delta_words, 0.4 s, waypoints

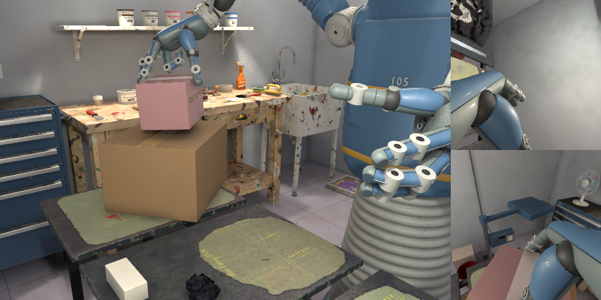R -172 134 1173, -6 91 -42, -98 2 18, 150, tips 28 -13 197, 41 163 200, 10 161 200, -19 69 90. L 209 135 563, -99 -7 -12, -8 -40 91, 154, tips 26 17 196, 37 -167 199, 7 -168 200, -22 -169 194. Camera 524, 0 30 95, 100 0 0

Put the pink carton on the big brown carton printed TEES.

R left 13 down 34 away 8 cw 1 tipleft 1 close 15t501532505i499487503m500488500r500500500 L right 0 tipaway 0t500500500
